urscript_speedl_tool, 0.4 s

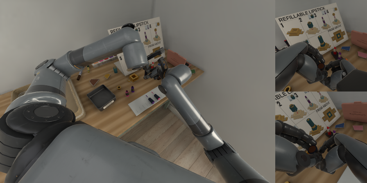R 55 396 407, -76 63 18, 40 23 89, 6, tips 16 31 123, 25 60 124, 6 45 64, -13 42 56. L 52 344 407, 41 89 17, 34 3 -94, 21, tips 17 -28 123, 25 -65 124, 6 -65 124, -13 -40 67. Base. Head 22 54. Camera 492, 0 81 59, 100 0 0

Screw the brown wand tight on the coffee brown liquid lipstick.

speedl(in_tool([0.000, -0.001, 0.000, -0.01, 0.01, 0.00]), a=5) # right
rq_move(255) # right
set_thumb([0.000, 0.000, 0.000]) # right
set_index([0.000, 0.000, 0.000]) # right
set_middle([0.000, 0.000, 0.000]) # right
set_ring([0.000, 0.000, 0.000]) # right
speedl(in_tool([0.000, 0.000, 0.000, 0.01, 0.00, 0.00]), a=5) # left
rq_move(210) # left
set_thumb([0.001, -0.009, -0.002]) # left
set_index([-0.001, 0.003, 0.000]) # left
set_middle([0.000, 0.006, 0.000]) # left
set_ring([0.000, 0.000, 0.000]) # left
set_base([0.000, 0.000, 0.000])
set_head([0.00, 0.00])
